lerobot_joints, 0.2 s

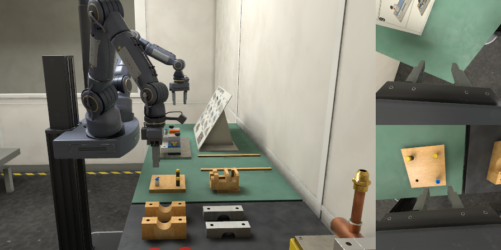R joints 25 14 -20 117 -15 37 -33, 292 -446 105, 0 1 -100, 0 -100 -1, 40. L joints 72 25 61 108 -47 63 -59, 382 386 162, 1 0 -100, -93 -38 0, 60. Torso joints 582. Base. Camera 358 -1364 449, 4 97 -24, 100 -4 0
{"right_j1.pos": 25.3, "right_j2.pos": 14.2, "right_j3.pos": -20.3, "right_j4.pos": 116.8, "right_j5.pos": -14.9, "right_j6.pos": 37.0, "right_j7.pos": -33.2, "right_grip.pos": 36, "left_j1.pos": 71.5, "left_j2.pos": 24.6, "left_j3.pos": 60.6, "left_j4.pos": 107.9, "left_j5.pos": -46.7, "left_j6.pos": 62.8, "left_j7.pos": -58.7, "left_grip.pos": 54, "t1.pos": 582.1, "forward.pos": 0.0, "left.pos": 0.0, "turn_left.pos": 0.0}

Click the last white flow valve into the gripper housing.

{"right_j1.pos": 25.8, "right_j2.pos": 15.3, "right_j3.pos": -20.4, "right_j4.pos": 116.9, "right_j5.pos": -14.9, "right_j6.pos": 35.5, "right_j7.pos": -33.4, "right_grip.pos": 36, "left_j1.pos": 71.6, "left_j2.pos": 24.5, "left_j3.pos": 60.6, "left_j4.pos": 107.9, "left_j5.pos": -46.7, "left_j6.pos": 62.8, "left_j7.pos": -58.7, "left_grip.pos": 54, "t1.pos": 582.1, "forward.pos": 0.0, "left.pos": 0.0, "turn_left.pos": 0.0}
